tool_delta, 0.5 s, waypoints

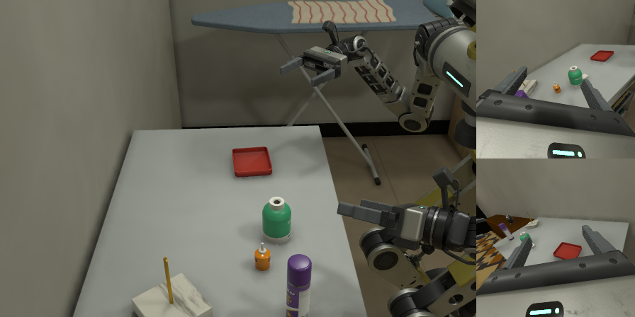R 137 563 1238, -76 8 -64, -64 3 77, 99. L 188 581 724, -84 10 53, 50 51 70, 106. Base. Camera 769, -2 55 84, 100 3 0

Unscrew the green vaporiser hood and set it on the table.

R457440589530485490469 L504511539479485590493 B500500500
